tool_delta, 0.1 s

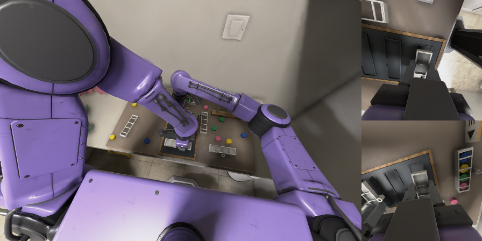R 0 540 383, 0 100 0, 27 0 96, 35. L 12 561 202, 0 100 0, -18 0 -98, 35. Base. Head 9 59. Camera 629, 0 86 51, 100 0 0

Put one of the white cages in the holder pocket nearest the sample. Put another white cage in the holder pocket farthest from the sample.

R508494518500501490496 L500500500500500500496 B500500500 E500500
